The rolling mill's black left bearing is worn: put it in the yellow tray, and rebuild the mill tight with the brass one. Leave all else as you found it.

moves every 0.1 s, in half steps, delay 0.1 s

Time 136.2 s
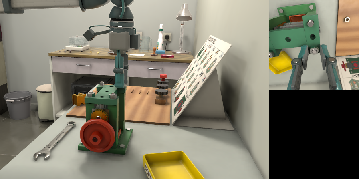C516 R486542419500600500521500598025e461487419

R500500500500584500500
R500500500500616500500
R500500500500632500500
R500500500500636500500
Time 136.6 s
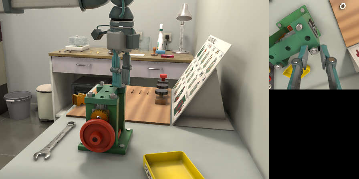C516 R486542419500600500565500576025e461487419

R500500500500638500500
R500500500500640500500
R500500500500640500500
R500500500500640500500
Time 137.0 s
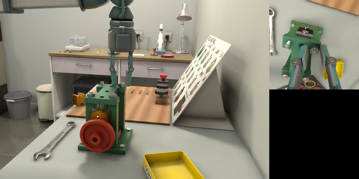C516 R486542419500600500600500503025e461487419

R500500500500640500500
R500500500500640500500
R500500500500640500500
R500500500500638500500
